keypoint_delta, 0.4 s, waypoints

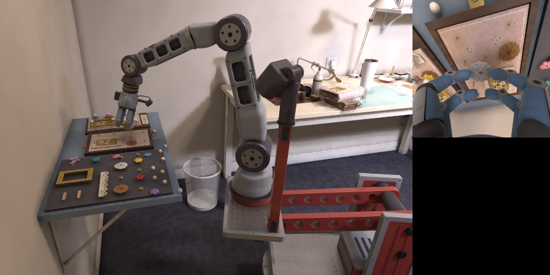R -325 502 1115, -26 96 -3, 4 -1 -100, 31, tips 19 -24 131, 18 23 131, -18 14 128, -18 -14 128. Base. Camera 1382, 0 44 90, 100 0 0

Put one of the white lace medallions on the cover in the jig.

R495517533503500491497501520t500503498i500495498m500503501r500497501 B500500500
